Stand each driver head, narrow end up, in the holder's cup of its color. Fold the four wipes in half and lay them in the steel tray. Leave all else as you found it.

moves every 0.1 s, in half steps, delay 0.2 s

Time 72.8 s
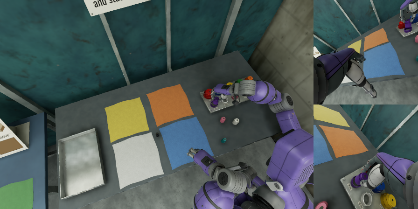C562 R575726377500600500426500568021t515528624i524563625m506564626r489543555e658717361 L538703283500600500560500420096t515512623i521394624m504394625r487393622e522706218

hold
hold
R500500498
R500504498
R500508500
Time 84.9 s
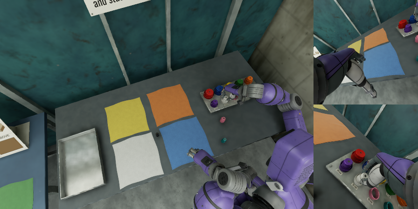C562 R593733382500600500447500585016t516532624i524563625m506564626r490544556e672721362 L538703283500600500560500420096t515512623i521394624m504394625r487393622e522706218

hold
R500500500
hold
hold
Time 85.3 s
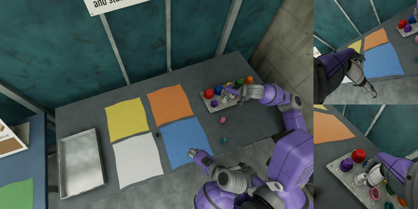C562 R593733382500600501447499585016t516532625i524562625m506564625r490544556e672721362 L538703283500600500560500420096t515512623i521394624m504394625r487393622e522706218

R500500500
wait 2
Rt501513496i499494498m500491496
Rt500502500i500499500m500498500
Rt500499500i500501500m500501500
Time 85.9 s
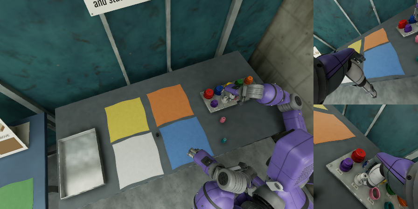C562 R593733382500600500447500585017t516531625i524563625m506564626r490544556e672721362 L538703283500600500560500420096t515512623i521394624m504394625r487393622e522706218

Rt500499500i500502500m500502500
Rt500499500i500502500m500503500
Rt500498500i500502500m500503500
Rt500492500i500507500m500507500r500499503
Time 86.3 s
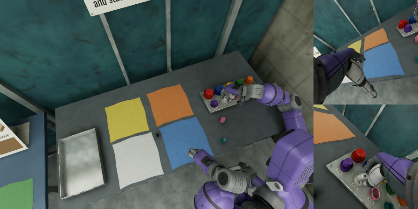C562 R593733382500600500447500585021t516529625i524565625m506566626r490544556e672721362 L538703283500600500560500420096t515512623i521394624m504394625r487393622e522706218

Rr500497506
Rt499494499r500497506
Rr500498507
hold
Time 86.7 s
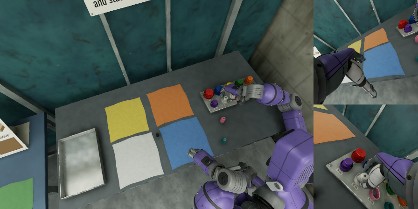C562 R593733382500600500447500585034t516522625i524571625m506572626r490541561e672721362 L538703283500600500560500420096t515512623i521394624m504394625r487393622e522706218

hold
Rr500500502
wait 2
R500488500t500498500i500502500m500502499
R500474500
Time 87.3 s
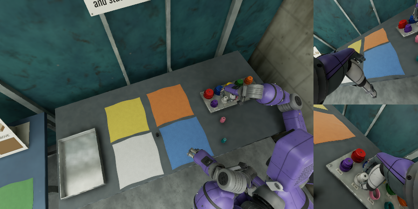C562 R593733382500600500447500585036t515521624i524572625m506573626r490540566e672721362 L538703283500600500560500420096t515512623i521394624m504394625r487393622e522706218

R500458494m500502500
R497454482
R487464455500496500500
R479480429500494500500
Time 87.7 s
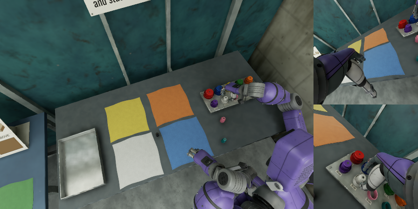C562 R593727381500600500447500585039t515520624i524574625m506575625r490540566e670717362 L538703283500600500560500420096t515512623i521394624m504394625r487393622e522706218

R476492415500492500500
R476498413500492500500
R476502413498492500500
R476506415498492500500
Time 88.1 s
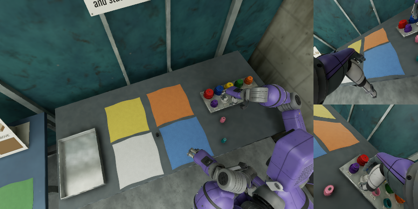C562 R588723367500600501443499582039t515520624i524574625m506575625r490540566e665714361 L538703283500600500560500420096t515512623i521394624m504394625r487393622e522706218

R481518433500494498500
R487532453500496498500e490494497
R492536476e508494499
R497530490e512498501
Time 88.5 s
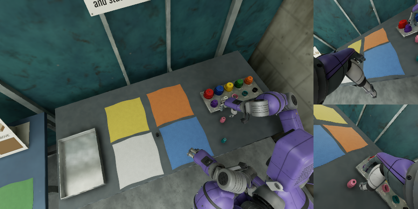C562 R584726351500600501440500580039t515520624i524574625m506575625r490540566e659713360 L538703283500600500560500420096t515512623i521394624m504394625r487393622e522706218

R500518498e508506503
hold
hold
hold
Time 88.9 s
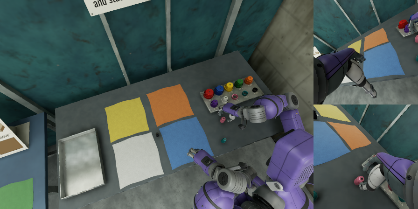C562 R583731349500600500439500579039t515520624i524574625m506575625r490540566e661713360 L538703283500600500560500420096t515512623i521394624m504394625r487393622e522706218

R500506500
R500512498
R500518498
R500522498
R500520498
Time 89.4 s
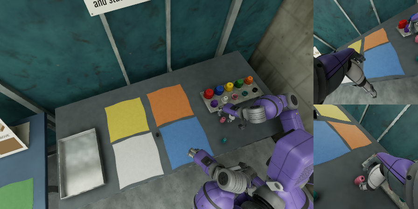C562 R583732349500600500439500579039t515520624i524574625m506575625r490540566e661714360 L538703283500600500560500420096t515512623i521394624m504394625r487393622e522706218

R500514498
R500508500
hold
hold
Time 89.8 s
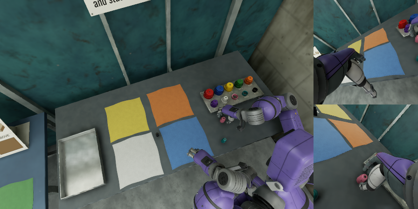C562 R583736349500600500439500580039t515520624i524574625m506575625r490540566e661716361 L538703283500600500560500420096t515512623i521394624m504394625r487393622e522706218

hold
Rt500505500i499495500m500495500
hold
Rm500495500
Rt500503500i500495500m500495500
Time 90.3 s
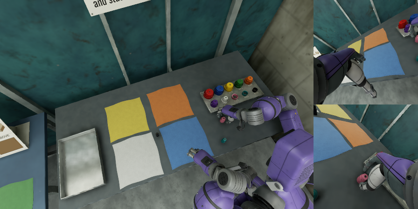C562 R583736349500600500439500579033t515523624i524570625m506571625r490540566e661716361 L538703283500600500560500420096t515512623i521394624m504394625r487393622e522706218

Rt500503500m500495500
Ri500495500m500495500
Rt500503500i500495500m500494500
Rt500503500i500495500m500495500
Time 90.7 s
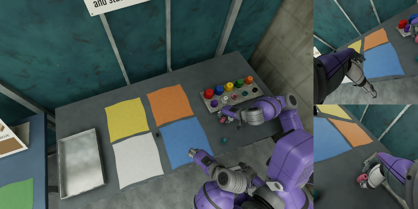C562 R583736349500600500439500579024t515526624i523565625m506566626r490540566e661716361 L538703283500600500560500420096t515512623i521394624m504394625r487393622e522706218

Rt500503500i500495500m500494500
Rt500503500i500495500m500494500
Rt500504500i500495500m500494499
Rt500499500i500495500m500499499
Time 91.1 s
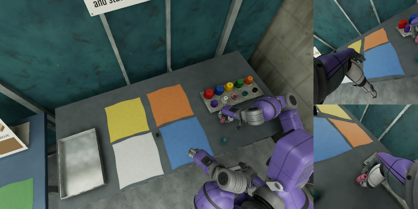C562 R583736349500600500439500580016t515529624i524560626m506560626r490540566e661716361 L538703283500600500560500420096t515512623i521394624m504394625r487393622e522706218

Rt500504499i500499499m500497498
Rt501510497i499497498m500495497r500500498
Rt501512497m500494498r500500497
hold
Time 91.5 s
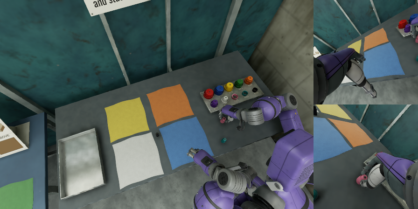C562 R583736349500600500439500579015t515528624i524558625m507559625r490540566e661716361 L538703283500600500560500420096t515512623i521394624m504394625r487393622e522706218

Ri499496499r500500497
Rm499493497r500500497
Rt501509498
Rr500500497
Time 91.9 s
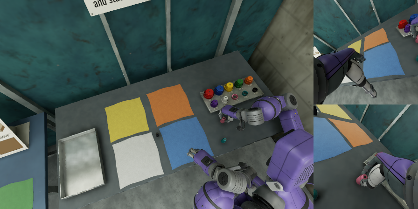C562 R583736349500600500439500579014t515530624i523558625m507559626r490540562e661716361 L538703283500600500560500420096t515512623i521394624m504394625r487393622e522706218

hold
R502496500r500501497
R502484500
R500470500
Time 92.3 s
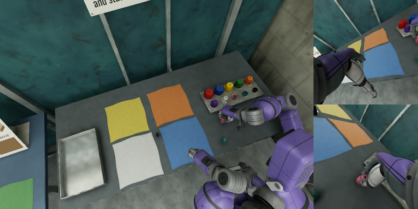C562 R584736349500600500439500579014t515530624i523558625m506559626r490540559e661716361 L538703283500600500560500420096t515512623i521394624m504394625r487393622e522706218

R500456498r500501498
R504444506
R511436519
R523444537500502500500
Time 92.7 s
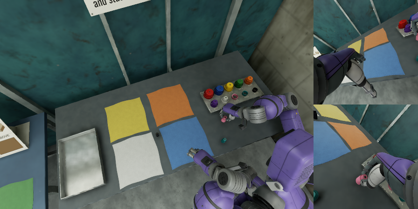C562 R584728349500600500439500579014t515530624i523558625m506559626r490542556e660711359 L538703283500600500560500420096t515512623i521394624m504394625r487393622e522706218

R534468552500506500500
R543486565500508502500
R545496569500508502500
R545500569500508500500
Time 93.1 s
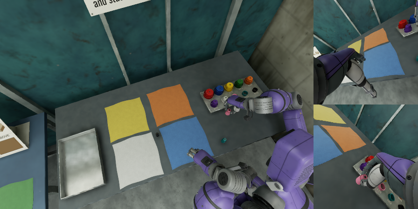C562 R590720359500600500442500581014t515530624i523558625m506559626r490542556e666710359 L538703283500600500560500420096t515512623i521394624m504394625r487393622e522706218

R545500567500508500500
R545500569500508500500
R545500567500506500500
R545502567502506500500
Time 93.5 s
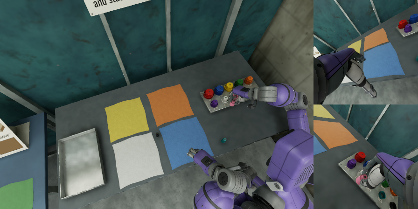C562 R599720373499600499447500584014t515530624i523558625m506559626r490542556e675713360 L538703283500600500560500420096t515512623i521394624m504394625r487393622e522706218

R545504567502508500500
R536514558
R522532535500504500500
R511540515
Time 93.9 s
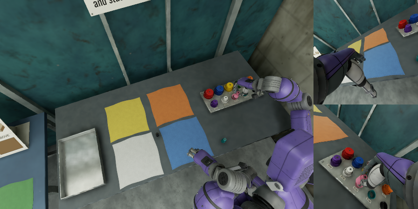C562 R608721386499600500450500587014t515530624i523558625m506559626r490542556e682716360 L538703283500600500560500420096t515512623i521394624m504394625r487393622e522706218

R504536504
R500522500
R498510500
hold
